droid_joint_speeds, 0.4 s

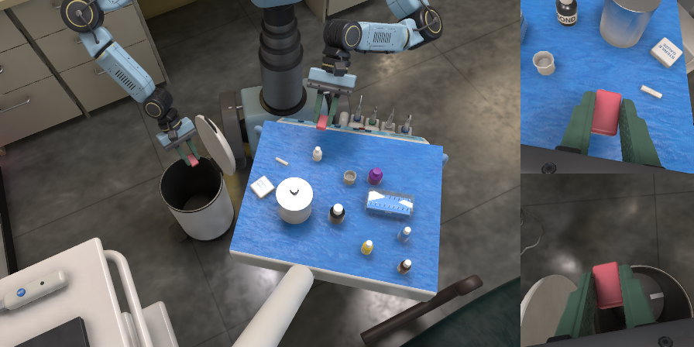R joints 64 72 -116 105 -148 18 47, 381 -352 619, 45 25 -86, 45 -89 -2, 24. L joints 47 25 -54 119 -152 84 41, 487 36 868, 64 -33 -70, -45 -89 1, 24. Torso joints 182. Camera 1084 -141 1743, -48 0 -88, 14 99 -8

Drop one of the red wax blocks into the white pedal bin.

[-0.53, -0.25, 0.13, -0.70, 0.23, -0.39, -0.38, 0.84, -0.11, -0.15, -0.24, -0.12, -0.09, -0.29, -0.17, 0.84, -0.003]
